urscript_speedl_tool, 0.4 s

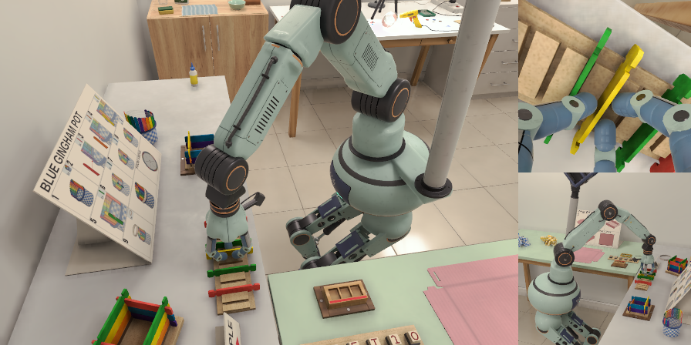R -65 640 456, 0 100 1, 17 1 -99, 15, tips 0 -16 146, 13 8 146, -13 8 146. Base. Camera 674, 0 66 75, 100 -1 0

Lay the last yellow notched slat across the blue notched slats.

speedl(in_tool([0.000, 0.000, 0.000, 0.00, 0.00, 0.00]), a=5)
rq_move(243)
set_thumb([0.000, 0.012, 0.000])
set_index([-0.010, -0.005, 0.000])
set_middle([0.006, -0.004, 0.000])
set_base([0.000, 0.000, 0.000])
